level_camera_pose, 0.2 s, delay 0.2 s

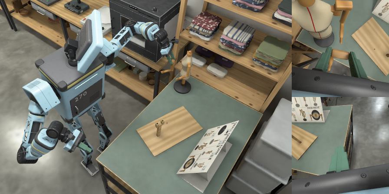R -267 1230 614, 77 58 -25, -31 0 -95, 0. L 224 1195 1297, 45 87 -20, -36 -3 -93, 41. Base. Camera 1534, 3 78 63, 100 -3 0
R433808404577558475469500405000 L556799574545587480464497407041 B500500500

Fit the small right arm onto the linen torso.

L569792595549587488480498402031
